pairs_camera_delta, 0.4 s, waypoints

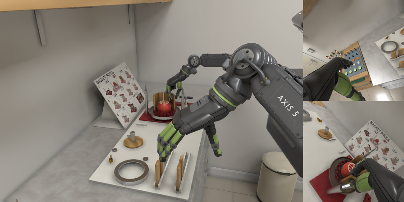R 125 -22 1315, 2 92 39, -100 3 -1, 5, tips 14 37 124, 24 57 125, 7 56 126, -10 43 56, -22 42 51. L 86 111 525, 4 92 39, 100 0 -10, 96, tips 15 12 123, 21 -106 124, 4 -106 125, -13 -107 122, -28 -104 102. Base. Camera 626, -4 -92 -39

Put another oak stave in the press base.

R: position x=+0 y=+0 z=+0 rotation rx=+0.0 ry=+0.0 rz=-0.1 grip=+10 thumb thumb_x=+0 thumb_y=-6 thumb_z=+0 index index_x=+0 index_y=+6 index_z=+0 middle middle_x=+0 middle_y=+6 middle_z=+0 ring ring_x=+0 ring_y=+0 ring_z=+1 little little_x=+0 little_y=+0 little_z=+0 | L: position x=+0 y=+0 z=+0 | base forward=+0 left=+0 turn_left=+0.0
